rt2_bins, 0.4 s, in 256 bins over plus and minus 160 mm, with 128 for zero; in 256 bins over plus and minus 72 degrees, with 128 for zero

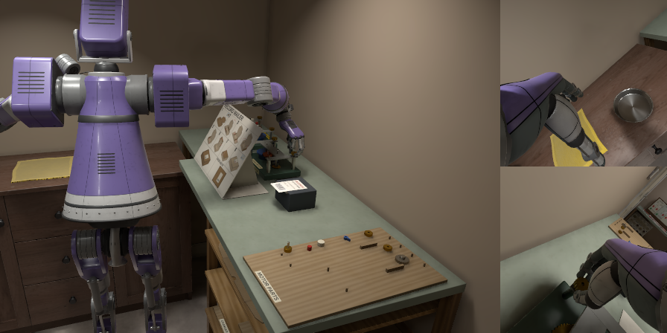R 295 -686 109, 2 0 -100, -86 -50 -1, 19, tips 15 31 124, 24 65 125, 6 65 125, -10 42 56. L 496 175 245, 0 0 -100, -100 0 0, 96, tips 15 12 123, 21 -106 124, 4 -106 125, -13 -107 122. Base. Camera -1251 -187 725, 90 -18 -39, -18 -98 4

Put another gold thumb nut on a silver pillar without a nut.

0 127 128 128 128 128 173 192 127 122 129 128 131 128 128 131 129 128 128 129 128 128 128 128 128 128 0 128 128 128 128 128 128 128 128 128 128 128 128 128 128 128
